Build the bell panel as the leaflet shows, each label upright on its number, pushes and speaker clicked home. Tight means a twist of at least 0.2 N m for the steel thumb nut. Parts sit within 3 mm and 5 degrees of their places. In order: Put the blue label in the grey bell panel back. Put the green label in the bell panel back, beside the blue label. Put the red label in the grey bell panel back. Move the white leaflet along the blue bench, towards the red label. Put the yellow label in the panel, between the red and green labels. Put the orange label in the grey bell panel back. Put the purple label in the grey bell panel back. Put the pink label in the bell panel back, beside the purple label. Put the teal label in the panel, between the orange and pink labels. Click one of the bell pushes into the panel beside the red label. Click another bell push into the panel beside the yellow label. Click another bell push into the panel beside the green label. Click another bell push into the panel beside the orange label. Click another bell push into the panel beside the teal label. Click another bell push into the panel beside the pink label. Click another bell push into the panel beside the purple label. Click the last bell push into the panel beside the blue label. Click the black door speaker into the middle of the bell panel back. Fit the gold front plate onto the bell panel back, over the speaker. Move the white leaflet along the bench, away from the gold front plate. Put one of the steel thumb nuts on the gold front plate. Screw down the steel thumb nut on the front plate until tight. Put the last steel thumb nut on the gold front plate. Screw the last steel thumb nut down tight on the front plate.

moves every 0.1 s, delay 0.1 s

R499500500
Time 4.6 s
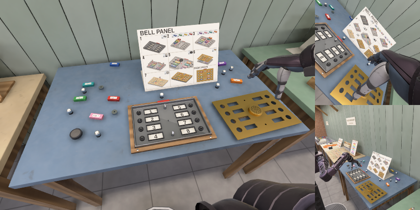C550 R581574331500600500465500593081t513490603i518589604m503590605r489590602l476588586e613561256

hold
Ri501500500r500491501l500498501
Rm501500500r500464495l502480506
Ri502500500m502500500r502446473l505455497
Rr502456456l506448473
Rl504466460
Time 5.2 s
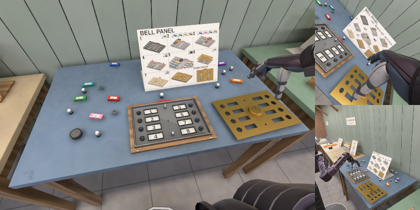C550 R581574331500600500465500594081t513490603i519589604m504590605r489554597l478566591e613561256

hold
Rl500500488
Rt500501500i500499500m500499500r500501495l500501495
R498499500t500512501i500485501m500488500r500501496
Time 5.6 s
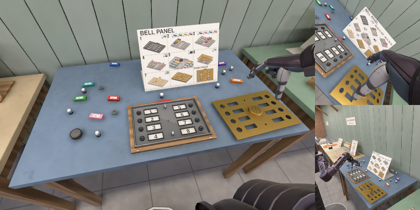C550 R581574331500600500465500594081t513489603i520589604m505590605r491533559l482532552e613561256

hold
R498498500t500514501i500487500m500488500
R499499500t500512500i500489500m500488500
Rt500513500i500489500m500488500
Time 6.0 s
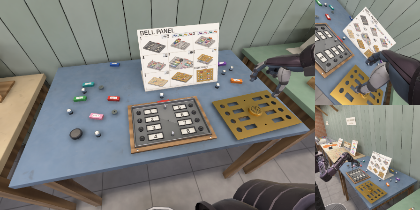C550 R581574331500600500465500594062t513501604i520574605m505578605r491534555l482533550e613561256

Rt500506500i500495500m500489500
Rt500505500i500496500m500495500
Rt500499500i500499500m500499500
Rt501511498i500493499m500495498r500500499
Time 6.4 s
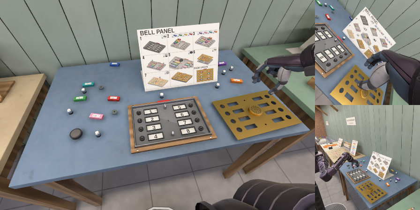C550 R581574331500600500465500593041t513512605i520565605m505565605r491534555l482533550e613561256

R498499500t500501500i500499500m500499500r501500500
R497499500t501516497i499492499m500491498r500500499l501500499
Rt499497501i500503501m500501501r500500501l501500500
Ri500503500
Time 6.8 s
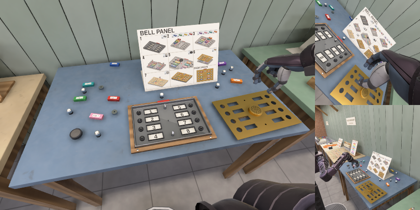C550 R581574331500600500465500594030t513518604i520561605m505562605r492534555l482533549e613561256

Rt499493501l500500501
Rt500497500
B501500501
B507501505
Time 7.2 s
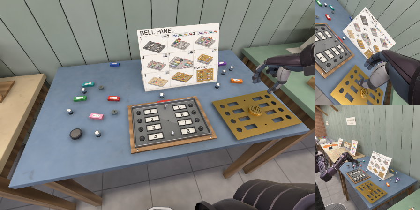C550 R581574331500600500465500594035t512516604i520564605m505563605r492534556l482533550e613561256

B518502513
B532503522
B544504530
B554505537
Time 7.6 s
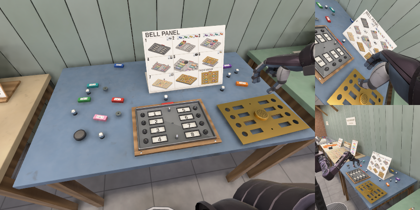C550 R580574332499600501465499594036t513515604i520564605m505563605r492534556l482533550e612561258

B560507543
B566508547
B568508548
B568508548
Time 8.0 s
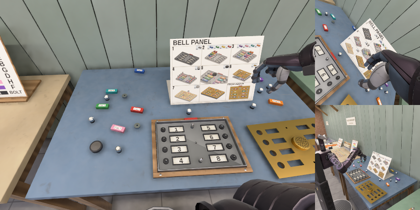C550 R580574332500600500465500593036t513515604i520564605m505563605r492534556l482533550e613561256

B563507545
B559507541
B551505535
B540504528
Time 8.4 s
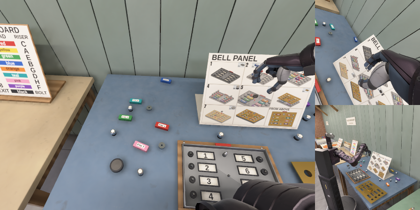C550 R581574331500600500465500594036t513515604i520564605m505563605r492534556l482533550e613561255

B528503520
B515502511
hold
hold
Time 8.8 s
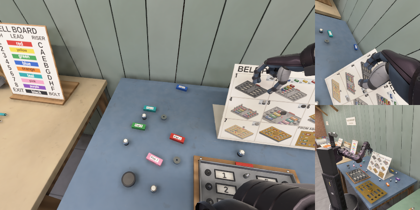C550 R581574331500600500465500594036t513515604i520564605m505563605r492534556l482533550e614561255

hold
hold
hold
hold
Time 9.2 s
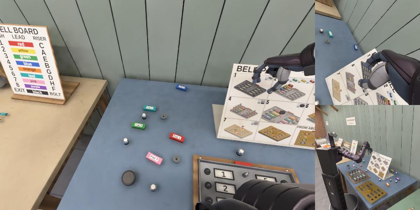C550 R581574331500600500465500594036t513515604i520564605m505563605r492534556l482533550e613561256

hold
hold
hold
R498500500
